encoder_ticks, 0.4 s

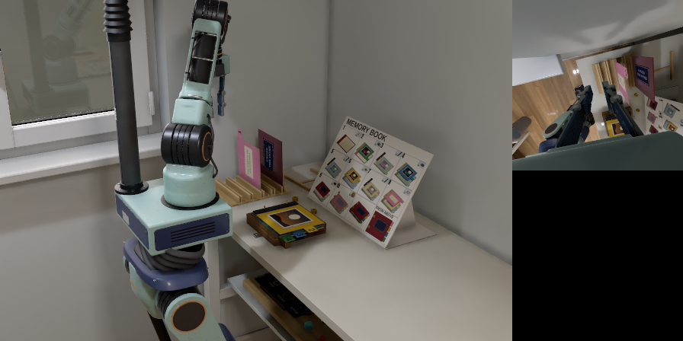R joints -46 35 20 77 -13 70 -25, 333 484 290, 2 0 -100, 100 3 2, 26. Torso joints 400. Base. Camera -582 -1499 954, 44 82 -37, 88 -48 -1
1525,2441,2272,2919,1900,2847,1766,26,400,0,0,2048

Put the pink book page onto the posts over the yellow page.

1550,2488,2264,2860,1894,2856,1727,26,400,0,0,2048
